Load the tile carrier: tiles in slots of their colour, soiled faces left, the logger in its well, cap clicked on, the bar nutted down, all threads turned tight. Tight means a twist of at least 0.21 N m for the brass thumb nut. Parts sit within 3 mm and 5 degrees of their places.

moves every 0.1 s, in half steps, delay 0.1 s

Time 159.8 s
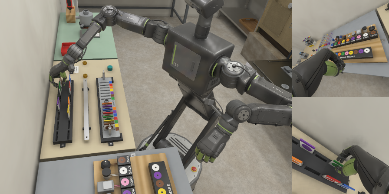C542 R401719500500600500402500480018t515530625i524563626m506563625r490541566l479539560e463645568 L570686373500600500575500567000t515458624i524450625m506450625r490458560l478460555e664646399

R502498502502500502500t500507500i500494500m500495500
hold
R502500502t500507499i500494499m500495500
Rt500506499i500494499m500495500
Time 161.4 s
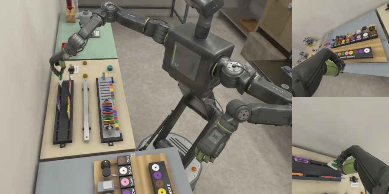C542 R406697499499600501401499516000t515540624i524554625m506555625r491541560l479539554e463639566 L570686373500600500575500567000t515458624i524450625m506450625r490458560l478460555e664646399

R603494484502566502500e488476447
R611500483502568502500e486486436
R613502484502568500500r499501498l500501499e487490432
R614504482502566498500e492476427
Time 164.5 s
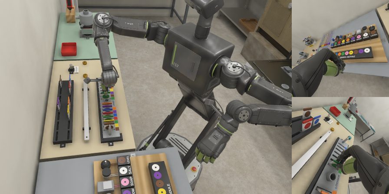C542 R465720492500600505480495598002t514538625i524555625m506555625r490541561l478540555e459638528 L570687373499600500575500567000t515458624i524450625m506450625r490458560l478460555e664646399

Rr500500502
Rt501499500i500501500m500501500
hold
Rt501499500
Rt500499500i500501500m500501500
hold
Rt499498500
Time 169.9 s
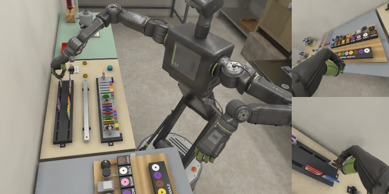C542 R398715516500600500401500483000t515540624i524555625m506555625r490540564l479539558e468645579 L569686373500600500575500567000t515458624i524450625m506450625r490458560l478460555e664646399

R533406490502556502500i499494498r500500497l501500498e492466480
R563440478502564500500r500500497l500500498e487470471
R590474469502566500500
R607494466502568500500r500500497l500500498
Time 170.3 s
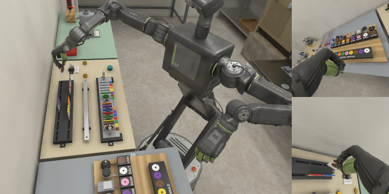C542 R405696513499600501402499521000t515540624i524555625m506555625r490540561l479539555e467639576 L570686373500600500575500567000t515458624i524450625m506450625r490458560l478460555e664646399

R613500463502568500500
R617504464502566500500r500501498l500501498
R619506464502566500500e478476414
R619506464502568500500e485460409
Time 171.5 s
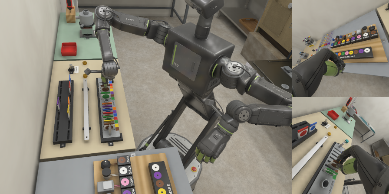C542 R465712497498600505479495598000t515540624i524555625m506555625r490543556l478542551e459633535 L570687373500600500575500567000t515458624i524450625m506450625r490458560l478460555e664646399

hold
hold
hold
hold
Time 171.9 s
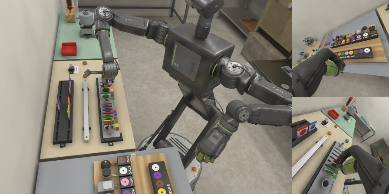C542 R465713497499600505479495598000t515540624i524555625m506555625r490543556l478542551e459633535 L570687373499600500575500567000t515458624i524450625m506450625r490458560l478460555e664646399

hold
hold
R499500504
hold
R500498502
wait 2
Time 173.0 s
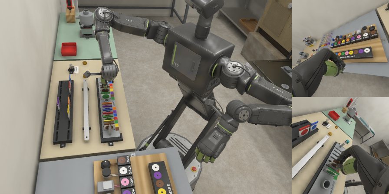C542 R464714497499600508477492597001t515539624i523555625m507555625r490543556l478542551e459634534 L570686373500600500575500567000t515458624i524450625m506450625r490458560l478460555e664646399

R501524504t500502500i500499500m499499500r500499503l501499503
R501520504496500501500t500502500r500499504l500499503
R499510504484500497500l500499503
R499500506473500495500t500502499m500499499r500499503
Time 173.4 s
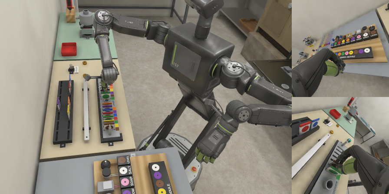C542 R464719497499600505477495597002t515538625i524555625m506555625r490542560l478540554e458637533 L570687373500600500575500567000t515458624i524450625m506450625r490458560l478460555e664646399

R499496506478500496500l501500502
Ri500499500r500499502
Rt500501500
Rl500500501
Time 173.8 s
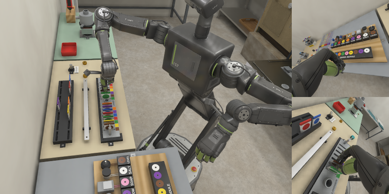C542 R464719497502600493477507597002t515538624i524555626m506555625r490541563l479540556e458637541 L570686373500600500575500567000t515458624i524450625m506450625r490458560l478460555e664646399

Rt500499500i500501500m500501500
hold
Rt501499500
Ri500501500m500501500
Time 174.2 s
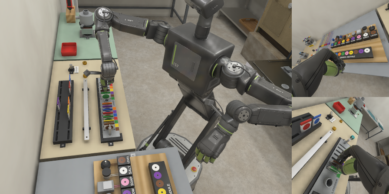C542 R464719497502600494477507597004t515537624i524556626m506556625r490540563l479540557e458637541 L570687373500600500575500567000t515458624i524450625m506450625r490458560l478460555e664646399

hold
Rt500499500
Ri500501500m500501500
hold
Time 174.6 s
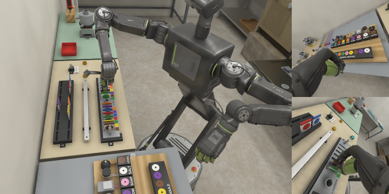C542 R464719497502600494477507597006t515536625i524557626m506557625r490540563l479540557e458637541 L570687373500600500575500567000t515458624i524450625m506450625r490458560l478460555e664646399

Rt499499500
Ri500501500m500501500
hold
hold
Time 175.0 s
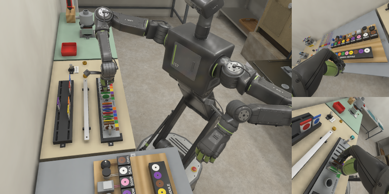C542 R464719497502600494477507597008t515535625i524558626m506558625r490540563l479540557e458637541 L570686373500600500575500567000t515458624i524450625m506450625r490458560l478460555e664646399

R502460502500492500500t500495500i500505500m500505501r500500502l500500502
R498426502500482500500e509458516
R481434492500464502500m500504500r500500502
R461462482502448502500l500499501
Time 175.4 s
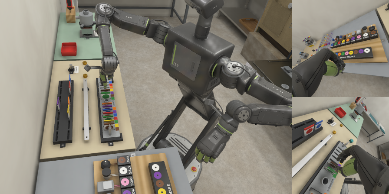C542 R463709496503600494467507594016t515531625i524562626m506562626r490540565l478540559e459632543 L570686373500600500575500567000t515458624i524450625m506450625r490458560l478460555e664646399

R437484469502442502500r500500501
R416496459501440504500
R408500457501438504500
R408500457501438504500e500498498
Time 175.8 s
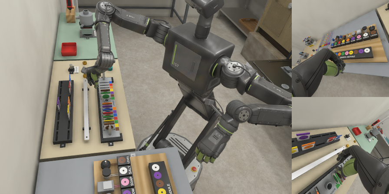C542 R448706489503600497430505571018t515530625i524563626m506563625r490540566l478539560e460630543 L570687373500600500575500567000t515458624i524450625m506450625r490458560l478460555e664646399

R408500457499438504500e498512502
R409500456499438504500e495526507
R407502457499438504500e495522503
R407502457499438504500
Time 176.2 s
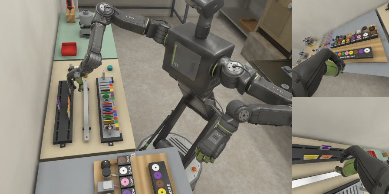C542 R428706478503600499405503531018t515530625i524563626m506563625r490540566l478539560e459632544 L570686373500600500575500567000t515458624i524450625m506450625r490458560l478460555e664646399

R410512460499440504500
R420524462499442504500
R450548476499456504500
R479564492497474504500
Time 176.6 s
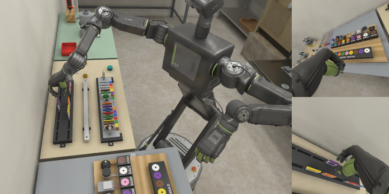C542 R409710469501600501401501488018t515530625i524563626m506563625r490540566l478539560e458636542 L570686373500600500575500567000t515458624i524450625m506450625r490458560l478460555e664646399

R496548499498488502500
R502520502
hold
R502500502
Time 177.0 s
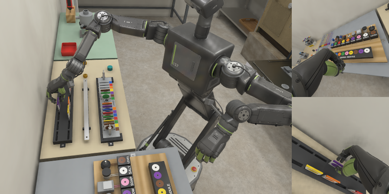C542 R408719469500600501402500480018t515530625i524563626m506563625r490540566l478539560e458641541 L570686373500600500575500567000t515458624i524450625m506450625r490458560l478460555e664646399

hold
hold
R502498502500500502500t500506500i500494500m500495500
R502498502
Rt500506500i500494500m500495500
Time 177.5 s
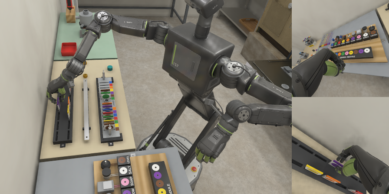C542 R408719469500600501402500480016t515531625i524562626m506562625r490540566l478539560e458641541 L570686373500600500575500567000t515458624i524450625m506450625r490458560l478460555e664646399

R500500502t500505500i500494500m500495500
R500502502t500505500i500494500m500495500
Rt500505500i500494500m500495500
R502502502t500500499i499499499m500495500
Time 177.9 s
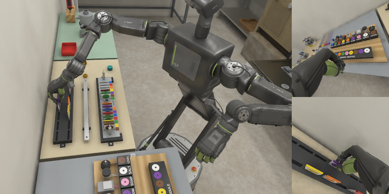C542 R408719469499600500402499480002t515538625i524554626m506555625r490540566l478539560e458642541 L570686373500600500575500567000t515458624i524450625m506450625r490458560l478460555e664646399

Rt501507498i499496498m500499499
R502498502t501512496i498495498m500498498r500500497l501501498
R502486502t502516495i498493498m500497497
R500448502500510500500t501514495r500500497l501501497
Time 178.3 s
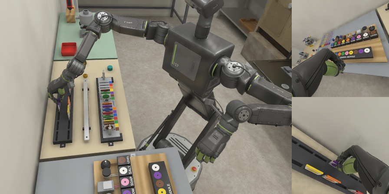C542 R408719469499600501402499480000t515539625i524554626m506554625r490540565l478539559e458642541 L570686373500600500575500567000t515458624i524450625m506450625r490458560l478460555e664646399

R502408502500524502500t501512496i498492497m499495497r500500497
R513396507500542502500r500500497l500500498e509446487
R528406514500556500500t502512496m499494497r500500497l500500498
R551440530502564500500
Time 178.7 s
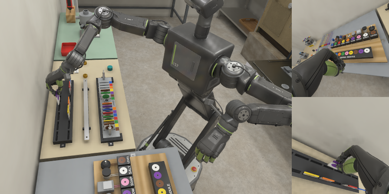C542 R408703470498600500400498498000t514540624i524553626m506555625r490540561l479540556e459634541 L570686373500600500575500567000t515458624i524450625m506450625r490458560l478460555e664646399

R574474547502566500500r500501497l500501498
R588494558502568500500
R594502561502568500500r500501498l500501498
R595504564502566500500
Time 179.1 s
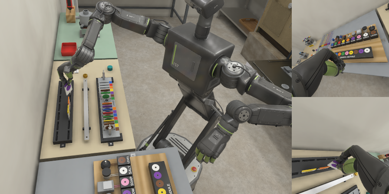C542 R423695479498600501411497545000t514540624i524553626m506555625r490541558l479541554e460628540 L570687373500600500575500567000t515458624i524450625m506450625r490458560l478460555e664646399

R597506564502566500500r499501498l500501498e501498504
R598506562502568498500e501498506
R598508562502566498500e502492509
R596524560502562498500e501496506
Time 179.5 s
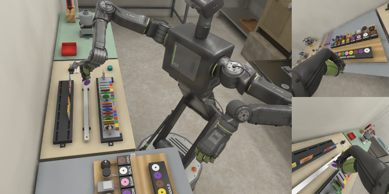C542 R444696492497600503444496583000t514540624i524553626m506555625r490542556l478542551e460628542 L570687373500600500575500567000t515458624i524450625m506450625r490458560l478460555e664646399

R591542555502556498500e497512505
R564564535502534498500e493528496
R533576517500512498500e491536486
R515554507
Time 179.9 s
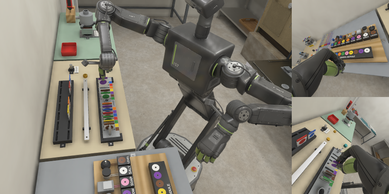C542 R462705503498600505478495597000t514540624i524553626m506555625r490542556l478542551e460630543 L570687373500600500575500567000t515458624i524450625m506450625r490458560l478460555e664646399

R505522503
hold
hold
hold
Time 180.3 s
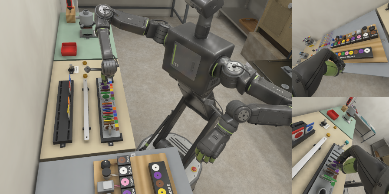C542 R463713503499600505479495598000t514540624i524553626m506555625r490542556l478542551e459633541 L570687373500600500575500567000t515458624i524450625m506450625r490458560l478460555e664646399

hold
R500506502502512502500t502510497i499494498m500495498r500501500
R499512504501522504500t502508497i499495498m500496498
R499518504500516502500t502506498i499496498m500497499r500501501l501499500
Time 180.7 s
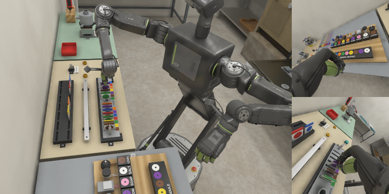C542 R463713503498600505483495598000t514540625i524553626m506555625r490542556l478542551e459634541 L570686373500600500575500567000t515458624i524450625m506450625r490458560l478460555e664646399

R500522502500506500500t501505498m500498499r500500502l501499501
R502524502t501505499i500497499r500499503l501499502
R502520502498500502500t501504499r500499503l500499503
R499510506484500499500i500498499m500498499r500499503l500499503
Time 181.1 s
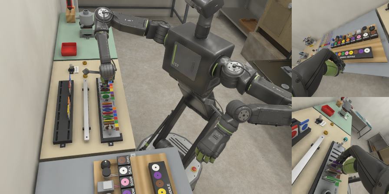C542 R463718503498600506490494599001t514539625i524553626m506555625r490542558l479541552e458637539 L570686373500600500575500567000t515458624i524450625m506450625r490458560l478460555e664646399

R500502508472500499500t501504499r500499503
R501500506478500498500i499498500m500499500l501499502
Rr500500502
Rt501503499l501500502
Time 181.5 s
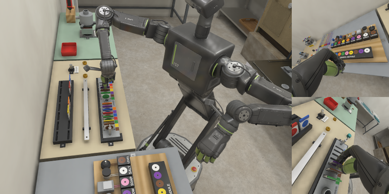C542 R463720504499600492490508599001t515538625i525554626m506555625r490541562l478540556e459638548 L570686373499600500575500567000t515458624i524450625m506450625r490458560l478460555e664646399

Rr500500501l500500501
Rt501499500i500501500m500501500
Ri500501500
hold
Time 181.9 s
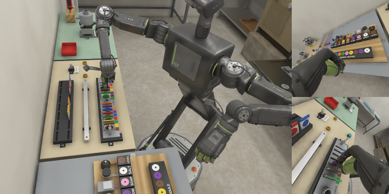C542 R463720503499600492490508599002t514537625i524553626m506555625r490541563l479539557e459638548 L570687373500600500575500567000t515458624i524450625m506450625r490458560l478460555e664646399

Rt501499500i500501500m500501500
hold
hold
Rt499500500i500501500m500501500
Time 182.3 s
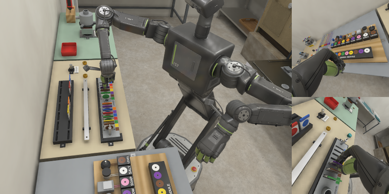C542 R463720503499600492490508599005t516536625i524555626m506557625r490541563l478539557e459638548 L570687373500600500575500567000t515458624i524450625m506450625r490458560l478460555e664646399

Rt499500500
hold
Ri500501500m500501500
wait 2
R500464502t500495499i500507499m500505500r500500502l500500502
R500430502
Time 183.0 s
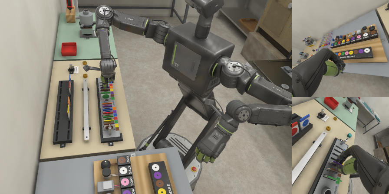C542 R463720503499600492490508599006t515536625i524556626m506558625r490541563l478539557e459638548 L570686373500600500575500567000t515458624i524450625m506450625r490458560l478460555e664646399

R502424502r500500502e510462520
R502438502t500498500l501500501
R502466502r500499501
R500492502500500500500
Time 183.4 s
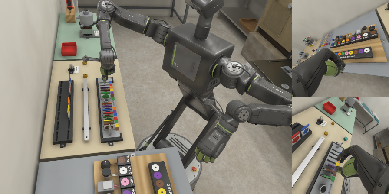C542 R463705504499600491490509599017t515531624i524563625m506563625r490541565l478539559e461631552 L570687373500600500575500567000t515458624i524450625m506450625r490458560l478460555e664646399

hold
R500502502
R502500502
hold
